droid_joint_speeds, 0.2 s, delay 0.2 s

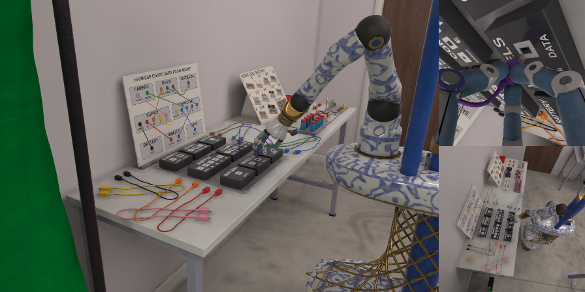R joints -89 38 -66 140 -56 -19 -20, 453 172 883, 57 6 -82, -41 89 -22, 7, tips 0 -13 146, 5 3 143, -13 9 146. Torso joints 509. Base. Camera -103 1365 1375, 49 -80 -34, -85 -53 0

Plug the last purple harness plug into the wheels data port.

[0.02, -0.01, 0.05, -0.01, -0.07, 0.04, 0.01, 1.00, 0.000, 0.000, 0.000, 0.000, 0.000, 0.000, 0.000, 0.000, 0.000, 0.000, 0.000, 0.000, 0.00]
